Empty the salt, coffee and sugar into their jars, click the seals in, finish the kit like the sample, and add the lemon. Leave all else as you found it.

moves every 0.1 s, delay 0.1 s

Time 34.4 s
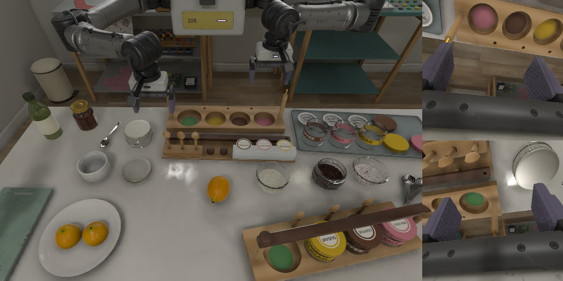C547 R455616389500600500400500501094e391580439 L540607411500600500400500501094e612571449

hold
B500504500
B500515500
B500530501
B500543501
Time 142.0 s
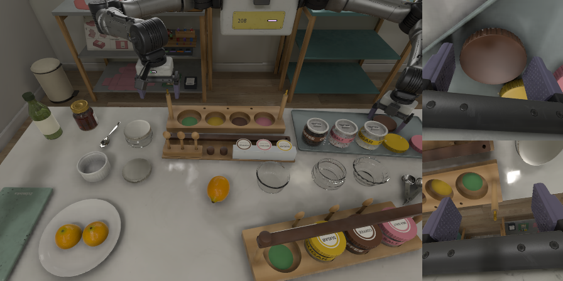C547 R457613402500600500400500500094e409579466 L656655415500600500567500426090e689589487

hold
hold
L500500500500500500460
L500500500500500500490
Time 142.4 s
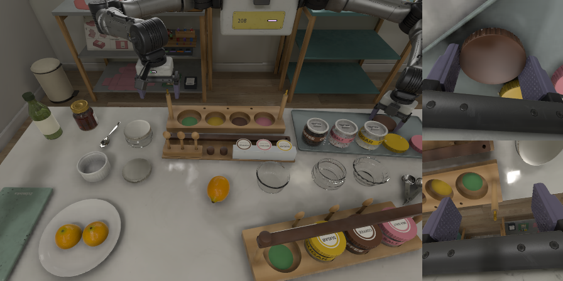C547 R457613402500600500400500500094e409579466 L656655415500600500567500426078e689589487

L500500500500500500490
L500500500500500500490
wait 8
R503502488493494499500 L499493500
R506503475486488499500 L497486500500501500500
R507503467483485500500 L490478500500503500500
R508501465481483500500 L481473501500506500500
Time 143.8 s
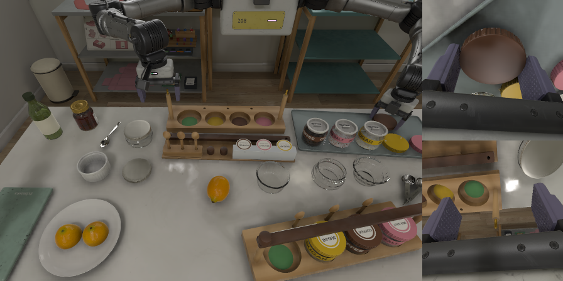C547 R459614397501600490400501492094e409580466 L655652415500600500566499425077e690588487

R508499463479481502500 L468471501500510500500
R509496462477480504500 L458473502501512500500e493493482
R510493461475478506500 L452477502501514500500
R511490461474476508500 L449481502500515500500
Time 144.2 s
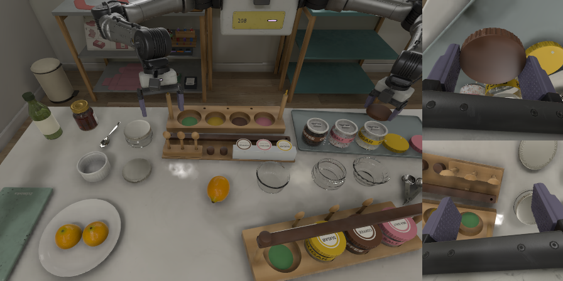C547 R462613381506592462406492466094e411582463 L643641415501600500556499417077e688585483

R513487463473475510500 L446487503500516500500
R515484465472474512500e504501495 L445490503500517500500
R517481467471474515500 L444492502500517501500
R519478470470474517500 L444493502501516501500e474499464
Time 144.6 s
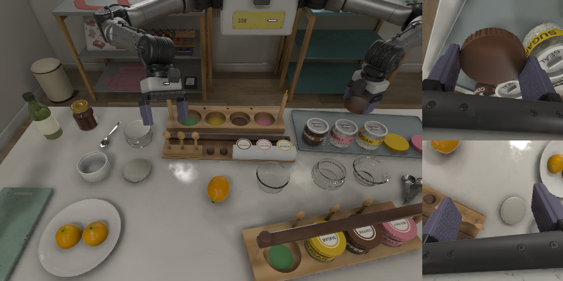C547 R468608365514573433427461443094e413584461 L620634416501600500534499406077e681586470

R523478476469473519500 L445494502501516500500e470499463
R525477480468473521500 L446493502500516500500
R526477486467474522500 L449494503500515501500
R528478491467475523500 L456495502500513501500
